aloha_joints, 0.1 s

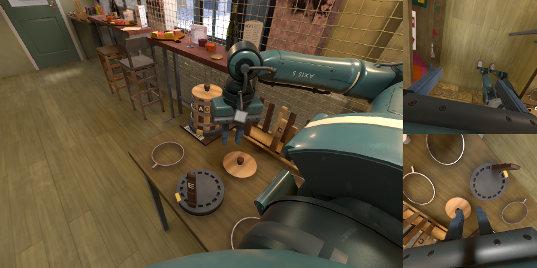R joints 94 92 -85 133 -84 96 -103, 296 -359 1089, 0 0 -100, 59 81 0, 26. L joints -6 125 23 94 126 -100 17, 372 412 1297, 0 0 -100, 0 -100 0, 110. Torso joints 485. Base. Head -43 41. Camera 91 -57 1421, 55 -51 -66, -68 -73 0
[-0.098, 2.175, 0.394, 1.648, 2.203, -1.751, 0.290, 1.00, 1.638, 1.611, -1.489, 2.320, -1.471, 1.677, -1.797, 0.24, 0.485, 0.000, 0.000, 0.000, -0.750, 0.719]

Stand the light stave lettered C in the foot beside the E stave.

[-0.098, 2.174, 0.393, 1.649, 2.202, -1.751, 0.290, 1.00, 1.615, 1.686, -1.473, 2.274, -1.483, 1.678, -1.580, 0.24, 0.485, 0.000, 0.000, 0.000, -0.748, 0.720]
